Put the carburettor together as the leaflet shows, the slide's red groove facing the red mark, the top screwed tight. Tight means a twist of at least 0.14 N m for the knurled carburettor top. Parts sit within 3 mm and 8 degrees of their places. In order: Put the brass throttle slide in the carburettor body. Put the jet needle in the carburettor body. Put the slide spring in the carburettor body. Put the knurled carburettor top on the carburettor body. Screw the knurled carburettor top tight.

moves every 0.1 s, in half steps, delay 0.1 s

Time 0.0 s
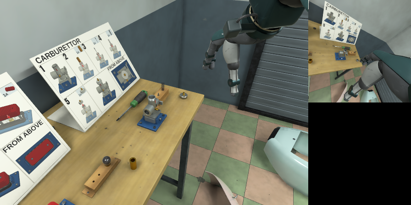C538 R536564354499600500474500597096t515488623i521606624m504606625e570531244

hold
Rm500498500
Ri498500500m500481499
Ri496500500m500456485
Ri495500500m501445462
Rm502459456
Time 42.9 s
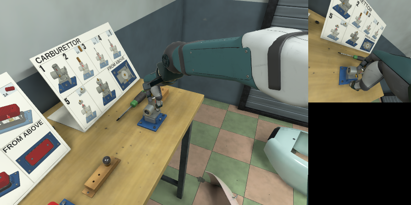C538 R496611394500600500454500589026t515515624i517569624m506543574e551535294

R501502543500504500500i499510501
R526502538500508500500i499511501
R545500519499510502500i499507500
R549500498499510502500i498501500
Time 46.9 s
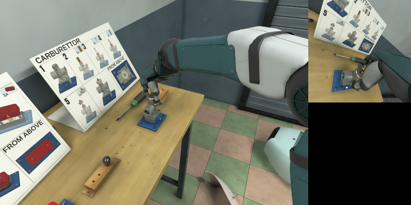C538 R496611401502600502453499588031t515516624i516580625m506543574e550537299

R491502511518470483500i500499500
R496502502513472482500
R499500497509484489500
hold
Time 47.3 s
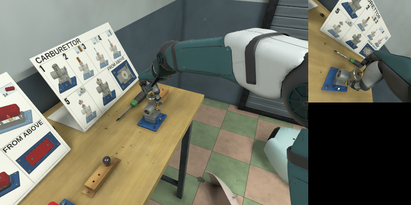C538 R496612403512598514436496577031t515516624i515579625m506543574e549537300

hold
R500500500500500500500
Rt500505500i500495500
hold
Ri500495500
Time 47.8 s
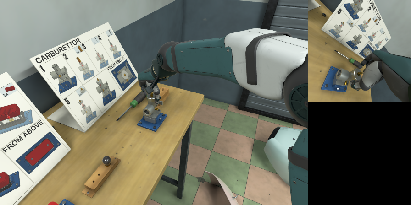C538 R495612403512598516436496576026t515519624i515575625m506543574e549537299

Rt500504500i500495500
Ri500495500
Rt500503500i500495500
Rt500499500i500495500
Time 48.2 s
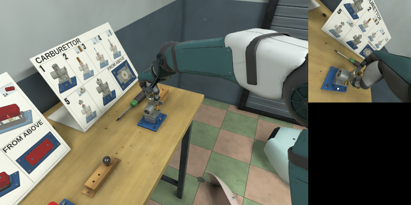C538 R495612403512598516436496576021t515521624i515571626m506543574e549537299

Ri500495500
R500500500499502502500t500501500i500499500
R502500501494510506500t501511498i501490497m500500499
R503500502490520512500t502521495i503481494m500500497
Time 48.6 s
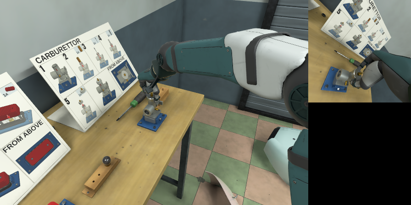C538 R495612403511598515437496577020t515521624i515568626m506543574e549537299

R505500503487530520500t502526493i503475491
R505498503487538525500m500500497
R508498503486542529500t504525493i503475491m500500497
R510498504487544532500t507526492m500500497
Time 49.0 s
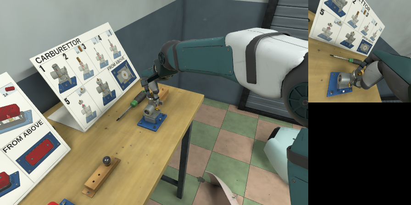C538 R495612403498600504457496590017t510523624i515566625m506544570e549537300

R511500502490542531500t509526492i504476491m500500497
R513500501492540531500
R513500501495534527500t507525493m500500497
R513500501498526522500
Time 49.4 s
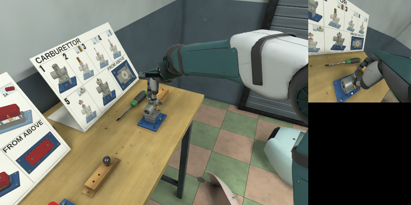C538 R495612403473596501489496599015t512525624i515566625m506544567e551536298

R512500500499516513500m500500497
hold
Rt501522493i504477492m500501498
hold
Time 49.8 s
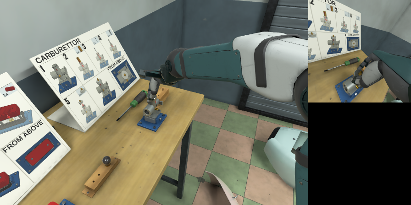C538 R495612403468595502496496600013t518527624i515566625m506544564e551536297

Rt500516495i502482494
Rt500506499i500494499
Rt500499500i499501500m500499501
Rt500497500i499503500
R507496500t499496500i499504500
